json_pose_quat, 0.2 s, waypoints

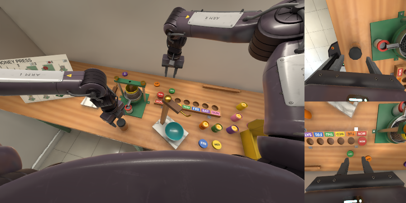R 596 -131 222, 0 0 -100, 21 98 0, 39. L 356 173 133, 0 0 -100, 86 -51 0, 69. Base. Camera 127 -2 657, 54 -2 -84, -4 -100 0
{"right": {"position": [0.596, -0.131, 0.222], "rotation": [0.001, 0.105, 0.994, -0.002], "gripper": 0.039}, "left": {"position": [0.356, 0.173, 0.133], "rotation": [0.001, -0.869, -0.494, -0.001], "gripper": 0.069}, "base": [0.000, 0.000, 0.000]}

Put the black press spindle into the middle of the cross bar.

{"right": {"position": [0.597, -0.131, 0.222]}, "left": {"position": [0.356, 0.173, 0.128], "rotation": [0.001, -0.886, -0.463, 0.000]}}
